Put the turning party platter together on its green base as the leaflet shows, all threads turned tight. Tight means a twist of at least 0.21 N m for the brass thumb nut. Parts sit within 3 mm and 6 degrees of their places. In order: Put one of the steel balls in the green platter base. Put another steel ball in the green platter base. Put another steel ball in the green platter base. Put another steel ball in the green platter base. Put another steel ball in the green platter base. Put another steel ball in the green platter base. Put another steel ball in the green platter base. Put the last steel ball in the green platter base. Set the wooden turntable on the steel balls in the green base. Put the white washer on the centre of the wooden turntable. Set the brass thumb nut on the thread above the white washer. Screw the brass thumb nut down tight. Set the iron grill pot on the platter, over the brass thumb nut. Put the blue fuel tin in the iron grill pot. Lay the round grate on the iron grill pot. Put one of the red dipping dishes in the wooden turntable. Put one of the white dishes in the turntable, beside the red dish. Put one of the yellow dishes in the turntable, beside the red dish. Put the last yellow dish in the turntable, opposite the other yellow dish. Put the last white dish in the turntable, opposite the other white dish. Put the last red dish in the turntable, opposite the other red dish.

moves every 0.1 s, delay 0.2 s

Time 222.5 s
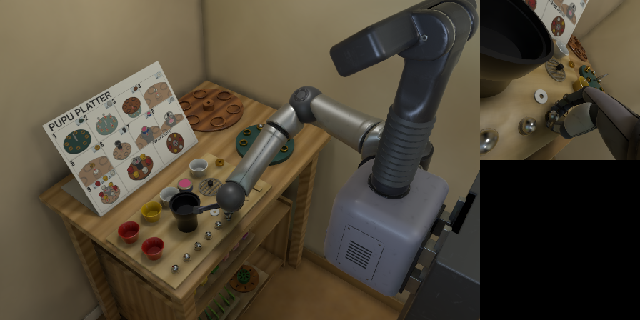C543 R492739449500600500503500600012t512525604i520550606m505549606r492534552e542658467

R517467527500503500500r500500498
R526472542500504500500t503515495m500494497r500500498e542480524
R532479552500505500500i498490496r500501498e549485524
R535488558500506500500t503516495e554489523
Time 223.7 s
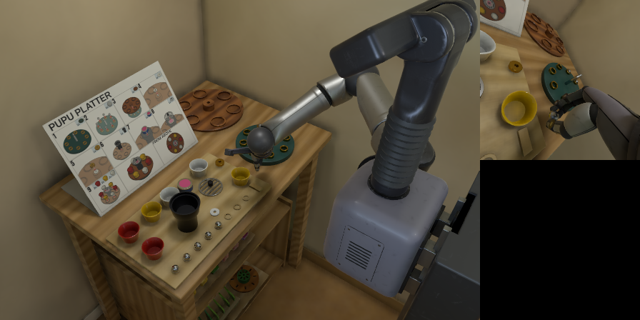C543 R516727491500600500517501599011t512525604i521549606m505548605r492536547e580648480

R536498562501506499500
R537500561501506499500e527506498
R537502560500506500500
R535508557500505500500
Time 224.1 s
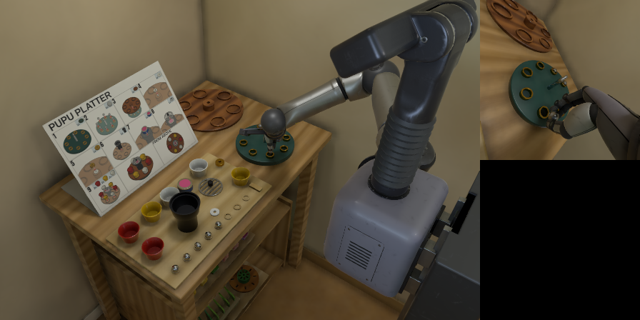C543 R528727510500600500523500597011t512525604i521549606m505548605r492536547e590648479

R531514550501504500500
R521520536501503500500
R512522521
R505517509
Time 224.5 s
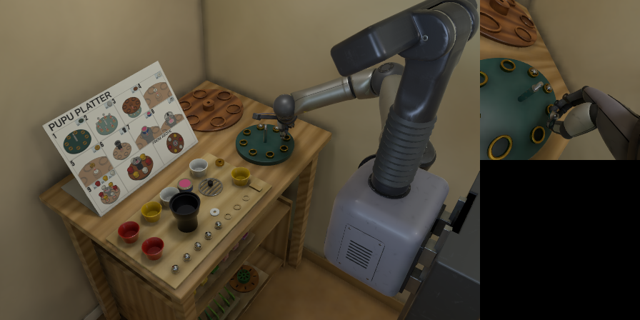C543 R538730528500600499528500596011t512525604i521549606m505548605r492536547e594650479

Rt503517494
hold
hold
hold
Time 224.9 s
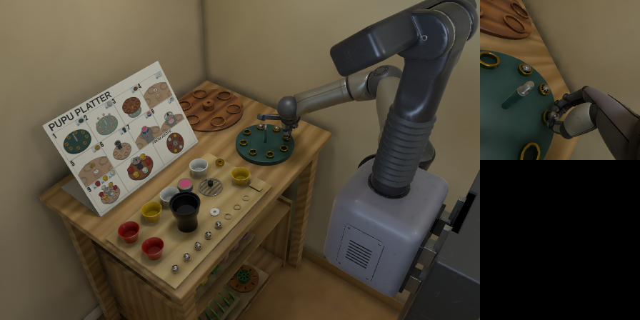C543 R540735531500600500529500596011t513525604i521549606m505548605r492536547e592652479

R502500499t502512497i498492497m499495498
R503501499t501504499i499497499m500498499
R503502499t500499500i500501500m500501500
Rt500498500i500502500m501502500
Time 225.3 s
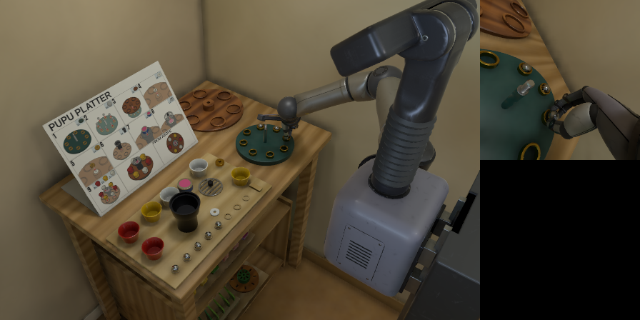C543 R541735531500600500529500596011t513525604i521549606m505548605r492536547e592652479

Rt500498500i500504500m500504500
R501500500t500497500i500505500m500505500
R501495500t500492500i500514500m500510500r500499504
R500490498t500494500i500515500r500498505
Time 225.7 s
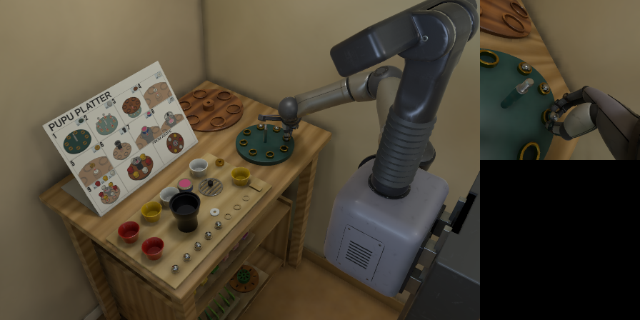C543 R541735531500600500529500596016t512522604i521550605m506551605r492536547e592652479

R493485487500499500500t500498500i499508500m500506500r500498506
R485483474500497500500i499501500r500499505
R476485459500495500500i499497500
R469488449500493500500t500501500
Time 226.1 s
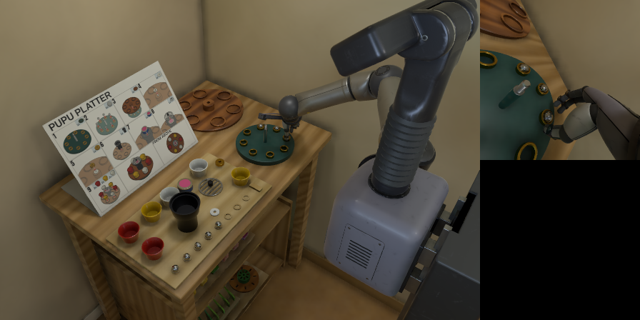C543 R540733530500600500529500596033t512516604i520563605m506560605r492534553e594651479

R465492442500492500500e489499502
R463494438500492500500e483499502
R463495437500492500500
R462496436500491500500
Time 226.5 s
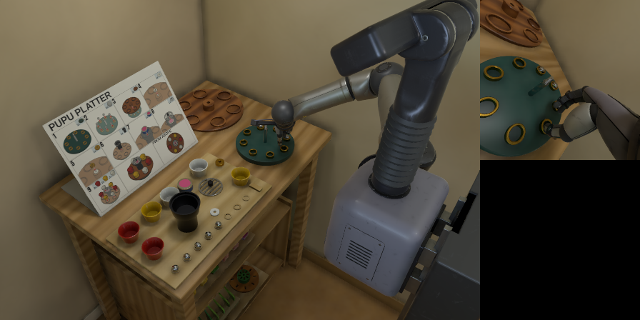C543 R531729515500600500522500598030t512518604i520561605m505560605r492534555e591649479

R462496437500491500500
R462497437500490500500
R463497436500490500500
R463497436500490500500
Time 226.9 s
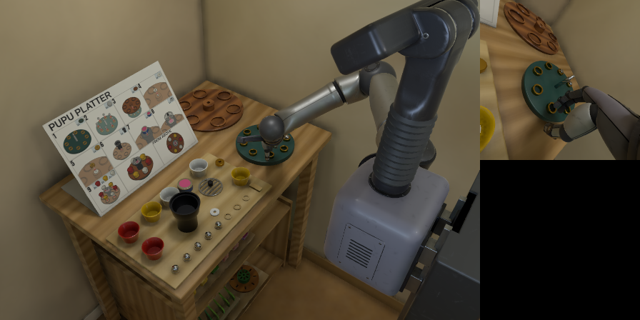C543 R518728494500600500512500599030t512518604i520561605m505560605r492534555e581648480

R463496436499491500500e452501492
R462496437499491500500e452502490
R462496436499491500500e450504486
R463497436500491500500e449505483
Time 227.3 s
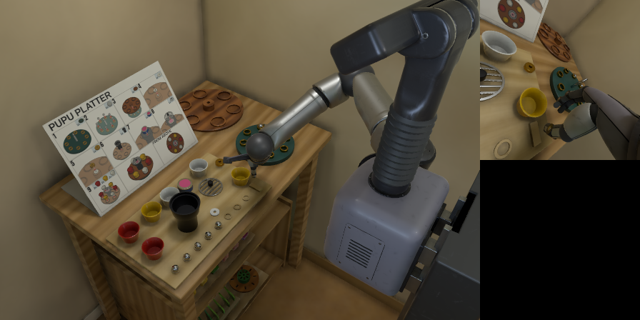C543 R507727477500600500503500600030t512518604i520561605m505560605r492534555e567648478

R463498436500491500500
R463499437500492500500
R465505440500492500500
R468511446500493500500
